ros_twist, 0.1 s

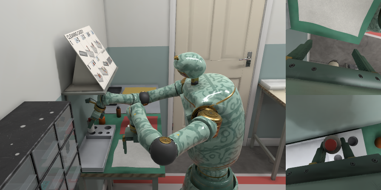R 746 -100 92, 50 -2 -87, 0 -100 2, 38. L 434 208 125, 0 -1 -100, -100 -1 0, 110. Base. Camera 362 1092 788, 4 -92 -39, -100 -4 -3

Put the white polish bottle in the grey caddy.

right_twist: {linear: {x: -0.007, y: -0.003, z: -0.065}, angular: {x: 0.00, y: 0.00, z: 0.00}}
right_gripper: {position: 0.033}
left_twist: {linear: {x: 0.000, y: 0.000, z: 0.000}, angular: {x: 0.00, y: 0.00, z: 0.00}}
left_gripper: {position: 0.110}
cmd_vel: {linear: {x: 0.000, y: 0.000}, angular: {z: 0.00}}
